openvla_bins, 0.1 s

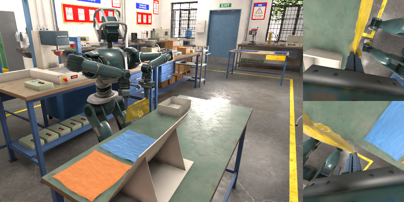R -164 34 1332, 0 94 34, 17 33 -93, 2. L -36 -29 1508, 0 94 33, -85 -18 50, 2. Base. Camera 621, 1 -94 -33

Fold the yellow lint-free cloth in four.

123 135 134 128 125 128 7 123 136 134 129 127 128 7 128 128 128
